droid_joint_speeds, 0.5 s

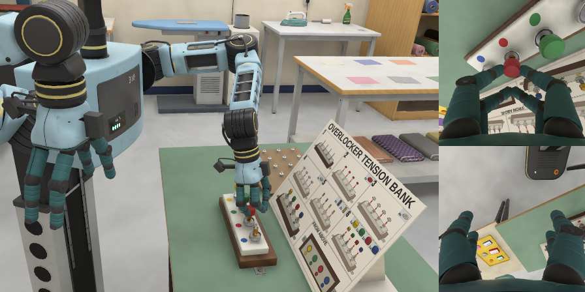R joints 47 128 -19 124 -49 102 106, 260 -398 348, 0 0 -100, 0 100 0, 112, tips 19 -66 131, 19 66 131, -19 66 131, -19 -66 131. L joints 102 19 -110 104 -98 68 169, 464 8 101, 26 -4 -96, 15 99 0, 18, tips 18 17 130, 19 -17 131, -19 -5 125, -19 5 125. Torso joints 731. Base. Camera 578 -807 660, -23 87 -44, 96 28 5

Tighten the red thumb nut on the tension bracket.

[0.00, 0.00, 0.00, 0.00, 0.00, 0.00, 0.00, 0.00, 0.000, 0.000, 0.000, 0.000, 0.000, 0.000, 0.000, 0.000, 0.000, 0.000, 0.000, 0.000, -0.08, 0.16, 0.07, 0.02, 0.14, -0.22, -1.43, 0.98, 0.000, -0.004, 0.000, 0.000, 0.005, -0.002, 0.000, 0.000, 0.000, 0.000, -0.001, 0.002, 0.000, 0.000, 0.000, 0.000]
